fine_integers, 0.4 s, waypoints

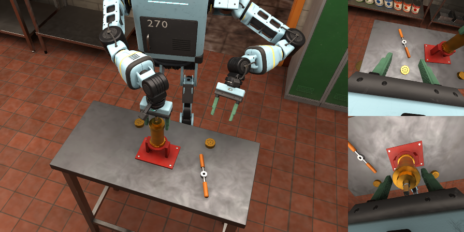R 570 20 202, 0 0 -100, -16 -99 0, 73. L 486 271 197, 71 -22 -67, -29 -96 0, 66. Base. Camera 1328 171 1140, -65 -7 -76, -13 99 1
56987,2041,20161,31296,-2585,-10,7268,48604,27053,19731,27283,-4083,12175,6604,0,0,0

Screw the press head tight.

56936,1985,20159,29648,10342,-6,7267,48610,27043,19731,27283,-4084,12174,6604,1,-67,4
